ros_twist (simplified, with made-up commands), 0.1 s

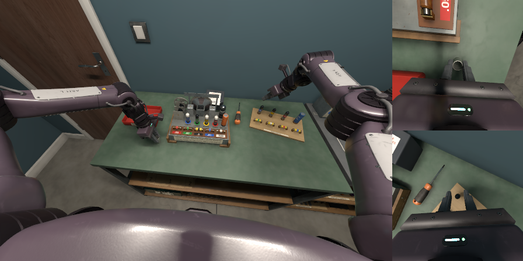R 760 -324 131, 41 24 -88, 50 -86 0, 30. L 486 252 38, 0 -21 -98, -100 -1 0, 23. Base. Camera 131 8 606, 60 7 -80, 11 -99 0

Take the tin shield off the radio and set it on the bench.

right_twist: {linear: {x: 0.000, y: 0.000, z: 0.000}, angular: {x: 0.00, y: 0.00, z: 0.00}}
right_gripper: {position: 0.030}
left_twist: {linear: {x: 0.000, y: 0.000, z: 0.000}, angular: {x: -0.01, y: 0.02, z: 0.01}}
left_gripper: {position: 0.036}
cmd_vel: {linear: {x: 0.000, y: 0.000}, angular: {z: 0.00}}
